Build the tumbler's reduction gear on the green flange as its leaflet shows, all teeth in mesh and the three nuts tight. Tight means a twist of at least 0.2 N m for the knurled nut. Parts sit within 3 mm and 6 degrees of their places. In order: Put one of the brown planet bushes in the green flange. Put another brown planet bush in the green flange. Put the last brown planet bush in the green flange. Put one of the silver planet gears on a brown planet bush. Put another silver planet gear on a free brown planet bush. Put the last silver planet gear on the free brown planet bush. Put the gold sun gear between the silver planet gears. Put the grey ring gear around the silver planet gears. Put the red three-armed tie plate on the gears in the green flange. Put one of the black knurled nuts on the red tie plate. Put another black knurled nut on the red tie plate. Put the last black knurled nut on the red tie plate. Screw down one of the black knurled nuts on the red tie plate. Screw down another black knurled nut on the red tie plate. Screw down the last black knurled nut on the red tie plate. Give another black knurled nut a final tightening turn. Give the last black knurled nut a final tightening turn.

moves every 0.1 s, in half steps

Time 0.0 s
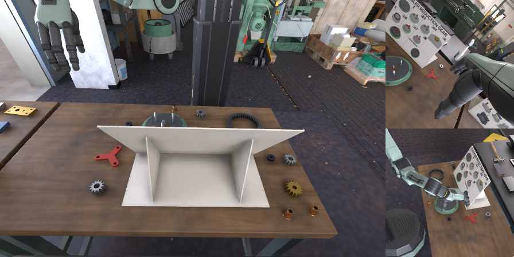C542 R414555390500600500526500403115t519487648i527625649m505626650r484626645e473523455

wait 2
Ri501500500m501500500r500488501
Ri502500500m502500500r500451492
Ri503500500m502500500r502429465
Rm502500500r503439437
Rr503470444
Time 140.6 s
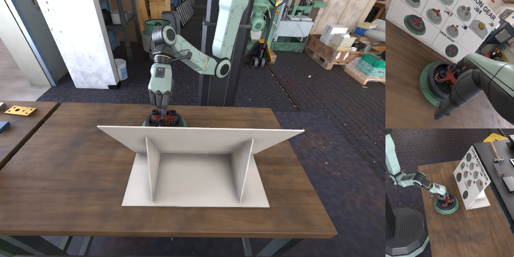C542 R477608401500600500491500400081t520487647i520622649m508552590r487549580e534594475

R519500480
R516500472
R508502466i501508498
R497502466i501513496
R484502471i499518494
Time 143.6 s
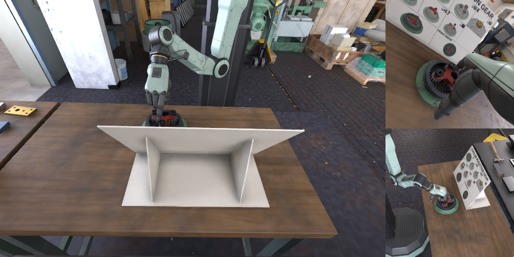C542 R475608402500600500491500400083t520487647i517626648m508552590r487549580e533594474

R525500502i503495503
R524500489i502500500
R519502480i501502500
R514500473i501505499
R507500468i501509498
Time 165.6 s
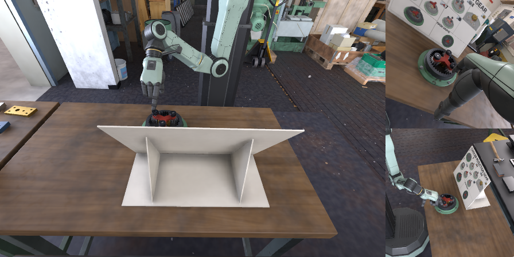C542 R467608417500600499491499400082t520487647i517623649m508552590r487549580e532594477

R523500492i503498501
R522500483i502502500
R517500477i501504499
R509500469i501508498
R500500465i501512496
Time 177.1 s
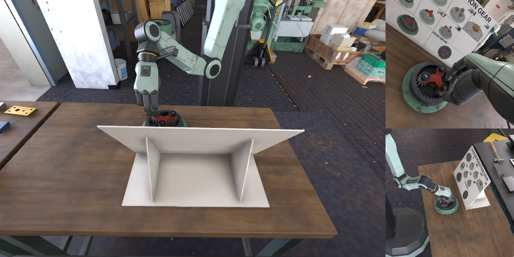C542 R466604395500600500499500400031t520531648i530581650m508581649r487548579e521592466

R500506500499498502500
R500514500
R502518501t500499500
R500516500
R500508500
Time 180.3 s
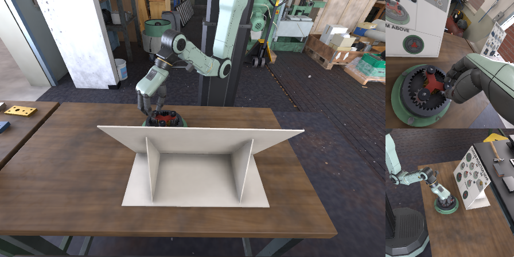C542 R467608395500600499427500432016t514538648i531572649m509573650r486551567e536594473

R501500498500528500500
R499500497502530501500
R499500497502530501500t512529489m498485493
R498500499500530500500
R498500499500530500500
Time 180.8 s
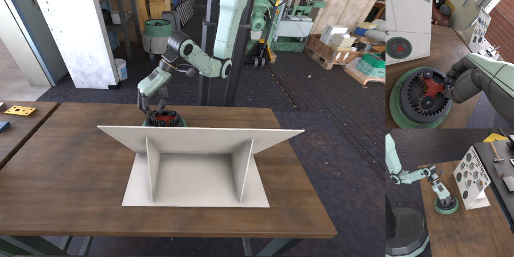C542 R467608395500600499411500454016t518538648i531572649m507573650r486552567e536594472

R498500499500530500500
R498500499500530500500
R498498499500528500500
R498498499500518500500
hold
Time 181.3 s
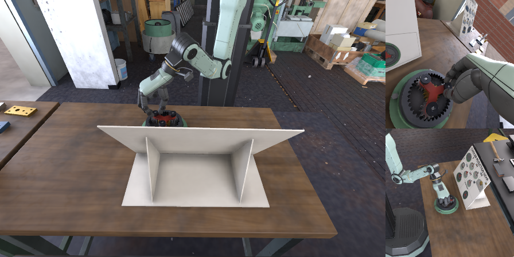C542 R467608394499600499404499472016t517537648i531571649m507574650r486552567e535594470

hold
Rt511523493i498492497m500488495
Rt504508498i499497499m500496498
Rt500499500i500501500m499500500
R497498501m500501500
Rt501500500i500501500m500501500
Rt501500500i500501500m500501500
Rt501499500i500503500m500503500
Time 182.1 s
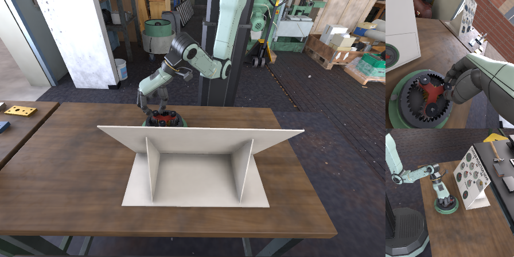C542 R466608394499600499404499473021t516534649i531573650m507575650r486552567e535594470

Rt502495500i500508500m500506500r500499503
Rt503494500i499509500m501506500r500499506
Rt503496500i500506501r500499506
Rt502501500i500500501m501500500r500499507
R501490498501498498500t501501500i500501500m500501500r500499506
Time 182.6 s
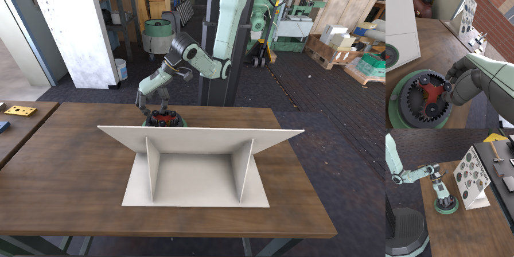C542 R466608394499600499404499473034t519529649i531582650m508582650r487550574e535594469

R501476498501494498500r500498505
R502476494500484500500
R507488490502472501500
R509496489500466500500r500500501
R507498488500466500500
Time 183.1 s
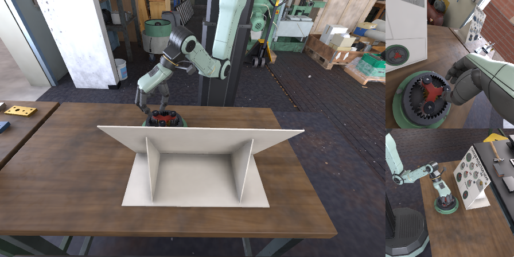C542 R468604392500600500411500455033t519530649i531583650m508582650r487549579e534594469

R507500488500466500500
R508498486498464499500
R507498488498466499500
R507500488500466500500
R507500488500466500500
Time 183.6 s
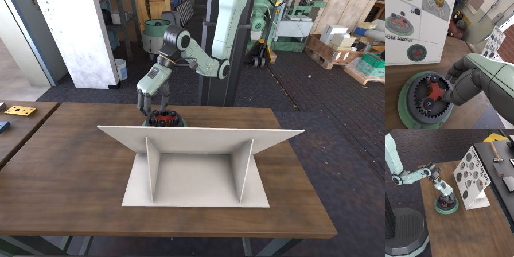C542 R470603389500600500430500428034t519530649i531583650m508582650r487549580e533594469

R508500486500466500500
R508500486500466500500
R507500488499466497500
R507500488499466497500
R507500488500466500500
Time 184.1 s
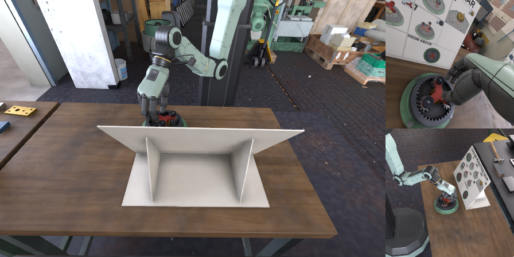C542 R472603385500600500458500409034t519530649i531583650m508582650r487549580e529593467

R508500486500466500500
R508500486500466500500
R507500488500466500500
R507500488501466498500
R507500488499466497500
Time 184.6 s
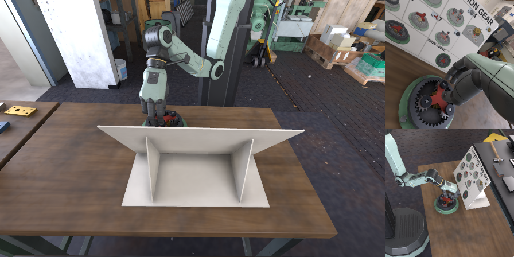C542 R474604381500600501490501400034t519530649i531583650m508582650r487549580e524592463

R507502488500466500500
R506502492500474500500
hold
R501500498
hold
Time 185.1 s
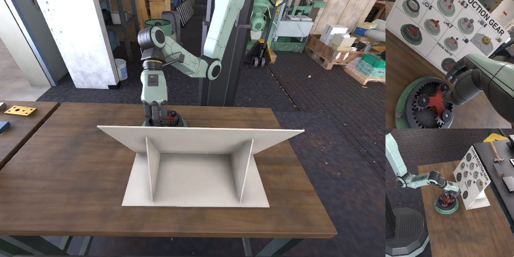C542 R476604380500600501509501400034t519530649i531583650m508582650r487549580e521590460

hold
R500504500
R500512500
R500516500
R500516500
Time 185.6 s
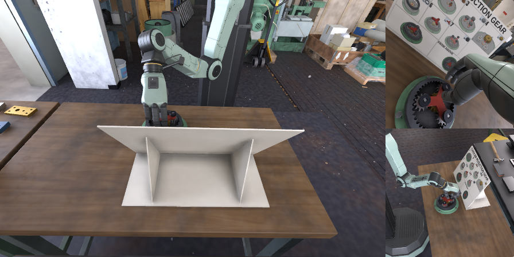C542 R475607380500600501509501400034t519530649i531583650m508582650r487549580e522591461

R500512500
hold
R500500500
hold
Rm500499500
Rt500504500i500497500m500496500
R500502500t500505500i500496500m500495500
